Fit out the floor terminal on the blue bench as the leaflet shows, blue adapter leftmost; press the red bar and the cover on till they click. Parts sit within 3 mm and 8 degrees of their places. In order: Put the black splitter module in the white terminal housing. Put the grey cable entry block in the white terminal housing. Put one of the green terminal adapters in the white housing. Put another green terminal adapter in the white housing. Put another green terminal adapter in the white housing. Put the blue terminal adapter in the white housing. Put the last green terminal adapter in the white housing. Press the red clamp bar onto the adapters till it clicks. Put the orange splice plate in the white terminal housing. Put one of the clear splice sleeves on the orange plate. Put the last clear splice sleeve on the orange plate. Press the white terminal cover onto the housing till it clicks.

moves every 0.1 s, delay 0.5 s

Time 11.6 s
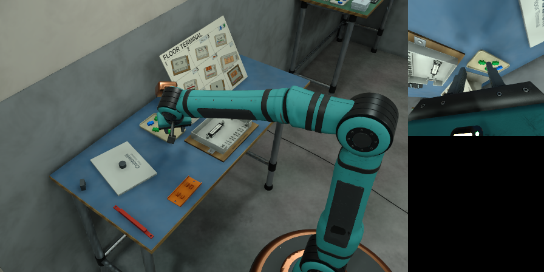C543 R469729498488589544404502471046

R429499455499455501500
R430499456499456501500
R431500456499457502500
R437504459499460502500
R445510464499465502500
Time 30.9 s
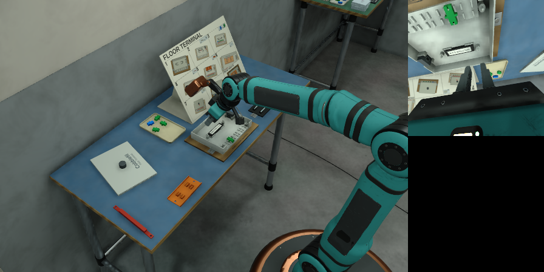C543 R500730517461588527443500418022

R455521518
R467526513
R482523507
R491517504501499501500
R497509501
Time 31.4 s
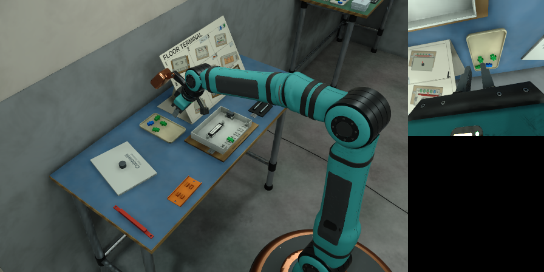C543 R471732530460588526446500416022

hold
hold
hold
hold
R501505499
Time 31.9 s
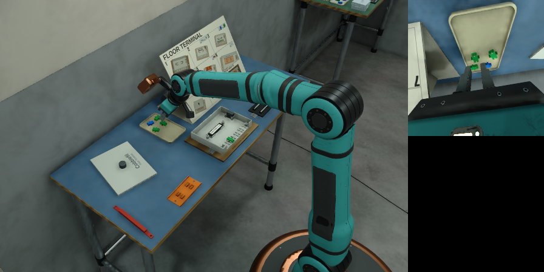C543 R462741534459588525448500415022

R502511498500499500500
R502514498
R501513498
R501510499
R500507499
hold
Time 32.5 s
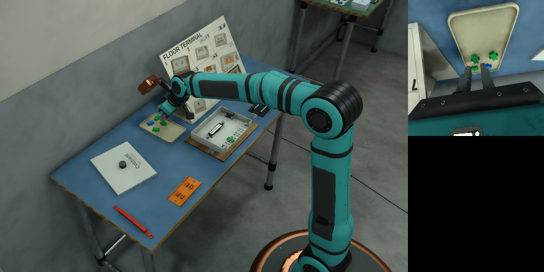C543 R462743534459587525448500415022

hold
hold
R501499500500500500485
hold
hold
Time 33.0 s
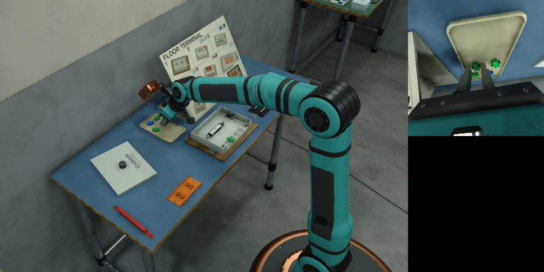C543 R462747533459587525449500414022

R500499499
hold
hold
R501494499
R502487499
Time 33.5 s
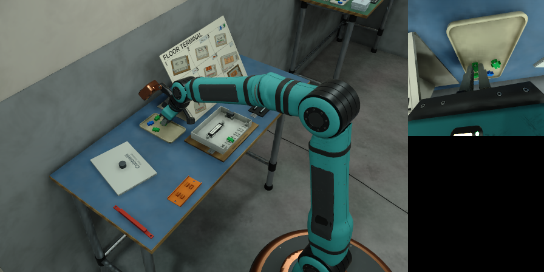C543 R462747533459588525449500414012

R509475497
R519465494
R536459488500502501500
R551458484
R563466480500503500500
R569476478500503499500
R572487477500504499500
R573494476
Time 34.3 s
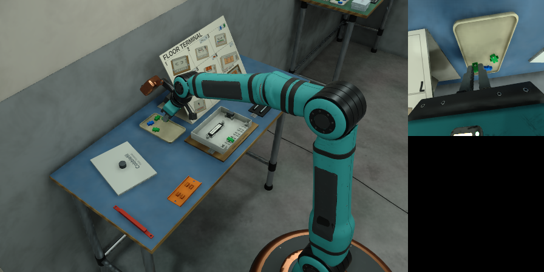C543 R467738532458587525448500414012

R574498476500503499500
R574500476500503499500
R571502477499504499500
R566505478
R556512482500503499500
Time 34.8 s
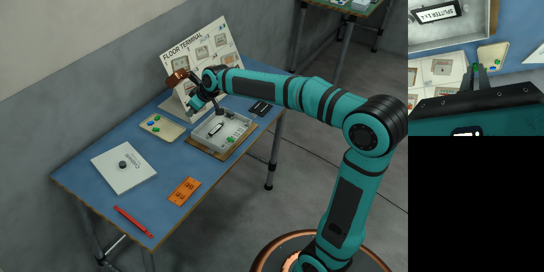C543 R494729523459587527445500417012

R546520485
R534526489500502499500
R524527493
R513522495
R507516498
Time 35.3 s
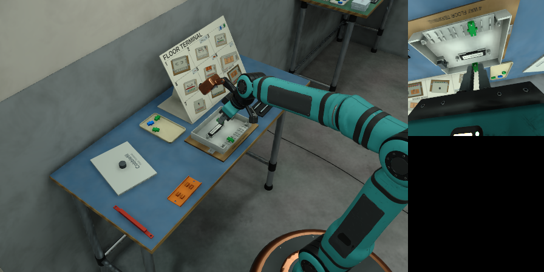C543 R523730514460587528441499419012

R502508499
hold
hold
hold
R501500499
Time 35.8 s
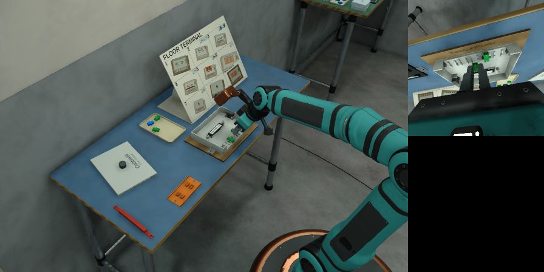C543 R532740511461588529440500420012

R501502499
R501504499
R500505499
R500506499
R500505499
R501503500
R501501500
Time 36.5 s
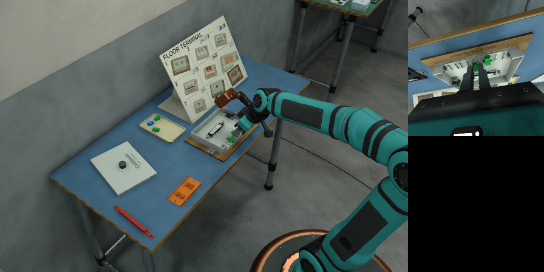C543 R532741511462588529440500420012

hold
hold
hold
R500499499500500500510
R500499499500500500504
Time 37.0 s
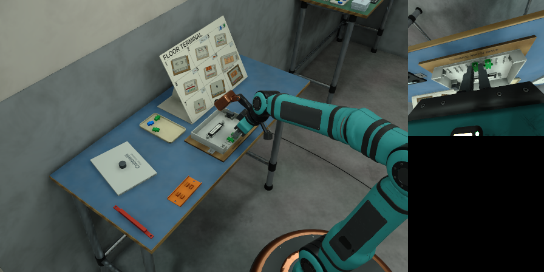C543 R532744511462588529440500420012

hold
hold
R501496500
R501490500
R497480500
R491469501500498501500
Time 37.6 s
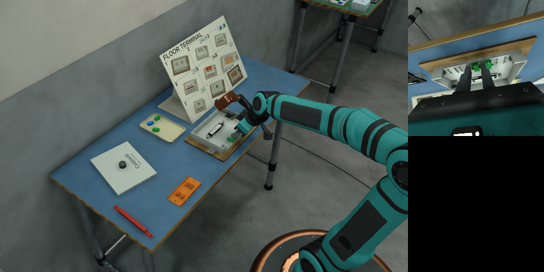C543 R532744511462588529440500420016

R477465503500496500506
R461467506500493500500
R444476509500491500500
R432486511500489501500
R425494512500487501500
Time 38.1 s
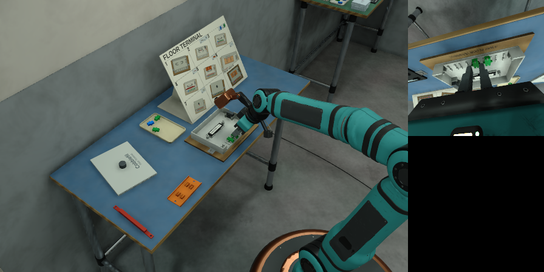C543 R531739511461588529440500420016

R422498512500487501500
R421499512500487501500
R421499512500487501500
R422499512500486501500
R424500512500487501500
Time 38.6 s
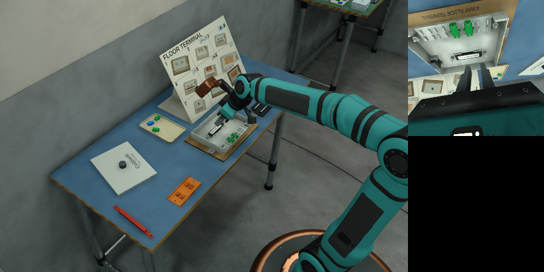C543 R509730515458588524451500413022

R429505511500488501500
R438513509500490501500
R451521507500491501500
R464526505
R477524504500496501500
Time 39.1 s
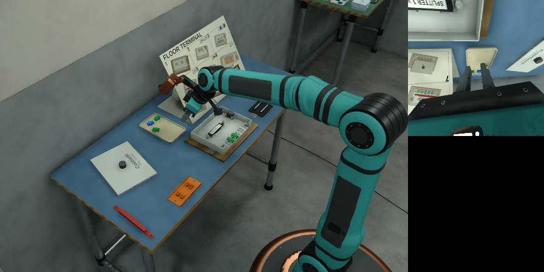C543 R477730521455588515468500405022

R487519502
R495512500
hold
hold
hold
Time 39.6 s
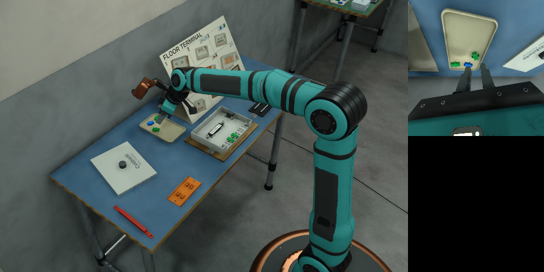C543 R457738524453588510479500402022

hold
R500505500
R500511500
R501515500
R501513499
R501509499
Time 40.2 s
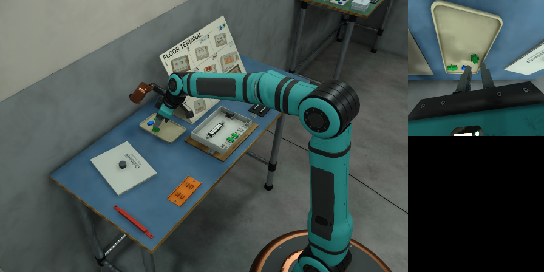C543 R455741524452587510480500402022

R501506499
hold
R501501499
hold
R500499499500500500485
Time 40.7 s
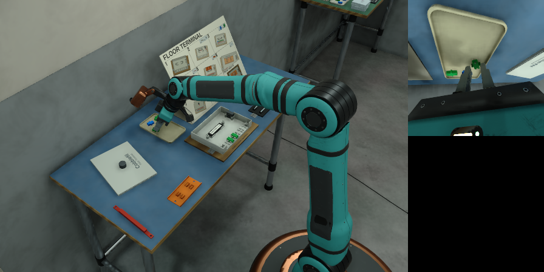C543 R455746524452587510480500402022

hold
hold
hold
hold
hold
R501493500
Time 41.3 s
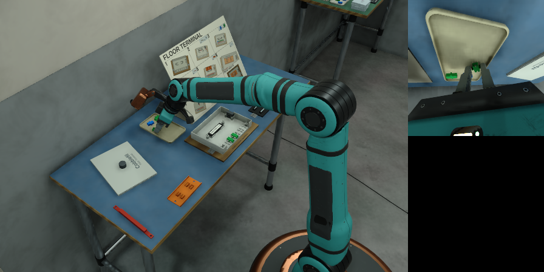C543 R455748524452587510480500402013

R503485499500501500500
R512473499500502500500
R524463497501504500500
R542457496501507500500
R559458494500509500500
R572467493500511500500
R578479492500512500500
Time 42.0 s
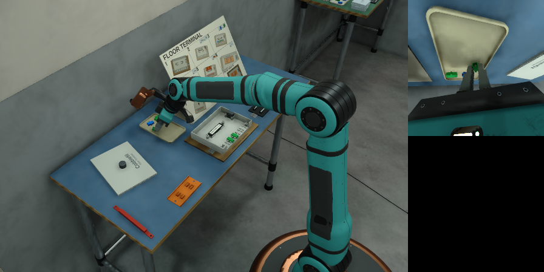C543 R456745524453588510479499402012

R581489492500512499500
R582496492500513499500
R583499492500513499500
R582500492500513499500
R580501492500512499500
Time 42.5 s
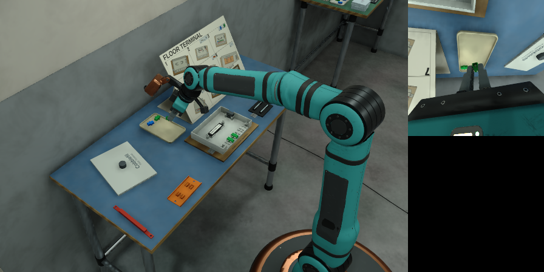C543 R476730523453587515469500405012

R576503493500512499500
R567512493500510499500
R557520494500509499500
R542527496500507498500
R529529497
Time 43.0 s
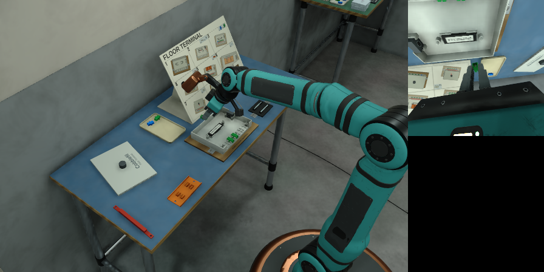C543 R509728520457587523452499412012

R516525498500503499500
R508518499
R503509499
hold
hold
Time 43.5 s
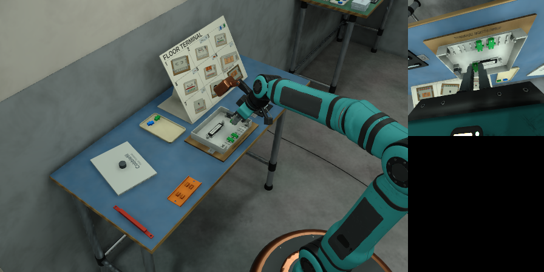C543 R534735517460587528441499419012

hold
R500501500
R500502500
R500504500
R501504500
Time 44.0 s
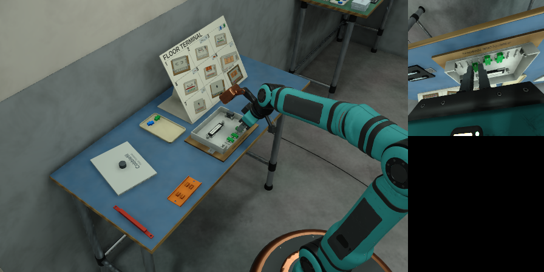C543 R537741517462588529440500420012

R501504499
R501504499
R500503499
R500503499500499500500
hold
hold
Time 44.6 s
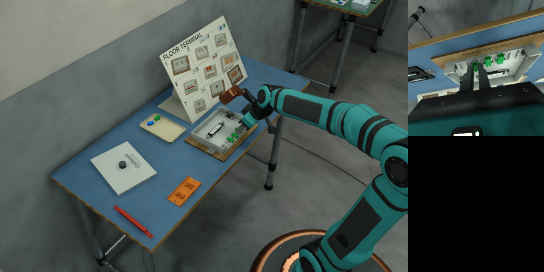C543 R536743517461588529440500420012

hold
hold
R501499499501500500510
R501499499501500500504
hold
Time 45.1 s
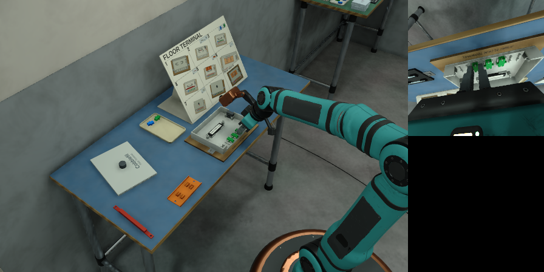C543 R536744517461588529440500420012

hold
R500496500
R500489500
R495479499500503500500
R487467498500507500500
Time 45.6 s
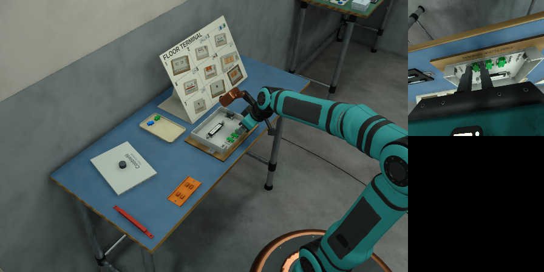C543 R537744517461588529440500420016

R473463497500513500506
R459467496500520501500
R449475496500525501500
R443484497500528501500
R442491498500530501500
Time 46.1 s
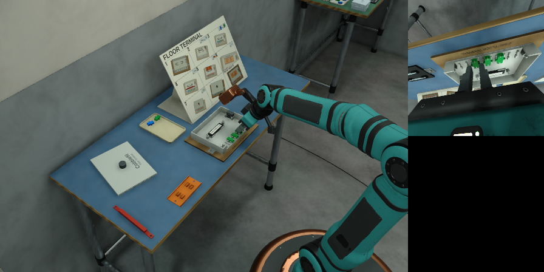C543 R535739517462588530438500421016

R442495499501531501500
R439498501501533500500
R436498503501536500500
R431499507500539500500
R428499510500542501500
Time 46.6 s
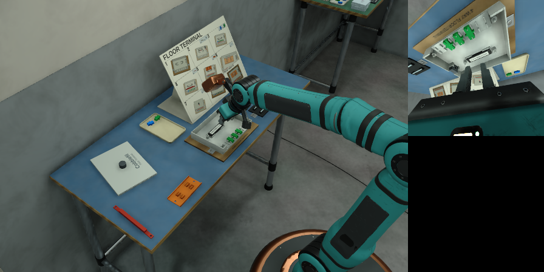C543 R515729516474588541415500447022

R428499513501544501500
R429499516501546500500
R432500520501546500500
R435501523500546500500
R441506524500542500500
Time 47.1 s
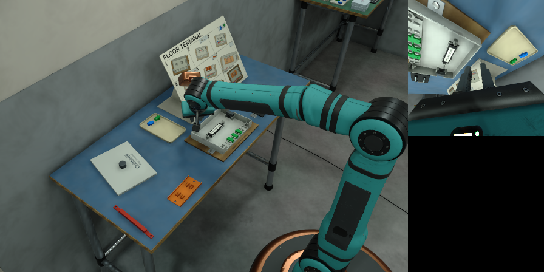C543 R488729518498588548400500496022

R449513524500538500500
R461521521500531500500
R472527517500523500500
R483527512499515500500
R491521507500508500500
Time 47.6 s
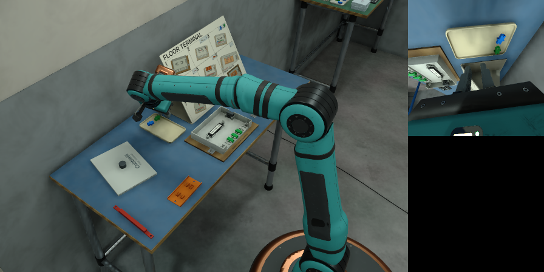C543 R460729526528587540418500557022

R497513503
R500506501500501500500
hold
hold
hold
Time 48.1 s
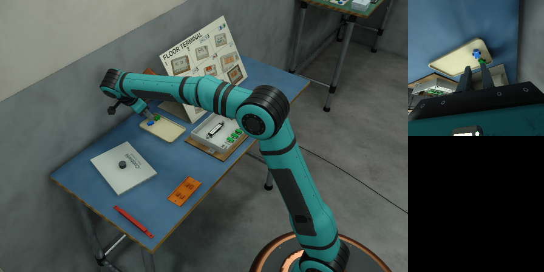C543 R448739533539587529440500580022

hold
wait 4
R501505500500502500500
R501511501500504500500
R501515501
R501513500
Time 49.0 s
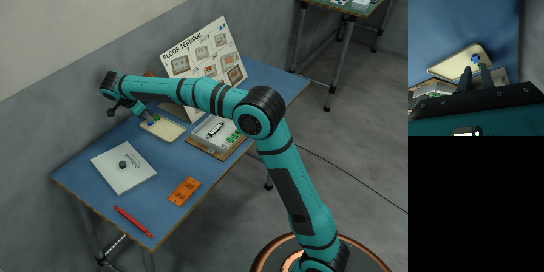C543 R447741533540587529441500581022

R501510499
R501507499
hold
R500501500
hold
R500499500500500500485
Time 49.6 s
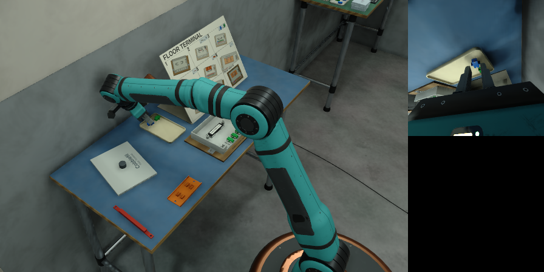C543 R447746534541587527444500583022

hold
hold
hold
hold
hold
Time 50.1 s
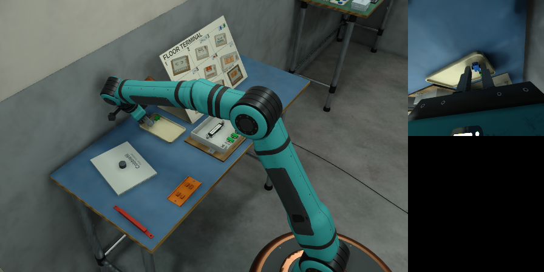C543 R447748534541587527444500583022

R501493500
R503486499500499501500
R510473496500494501500
R520463492500487500500
R535456486500476500500
R548456481500467500500
R558465476501460500500
R563477473501456501500
